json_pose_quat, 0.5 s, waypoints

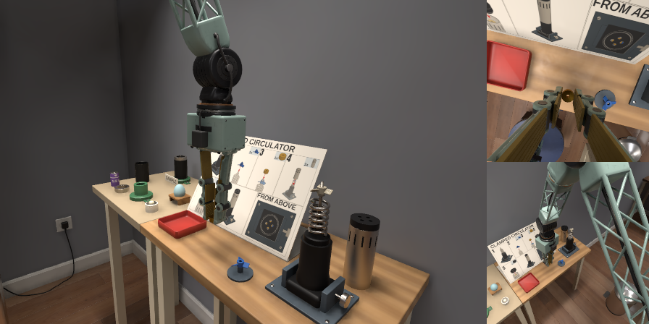R 704 -102 112, -2 0 -100, 13 -99 0, 24. Camera 308 -610 395, 68 70 -23, 72 -69 3
{"arm": {"position": [0.704, -0.102, 0.112], "rotation": [0.001, -0.998, -0.064, 0.007], "gripper": 0.024}}

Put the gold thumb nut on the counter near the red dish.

{"arm": {"position": [0.704, -0.102, 0.034], "rotation": [-0.001, -0.997, 0.074, 0.000], "gripper": 0.000}}
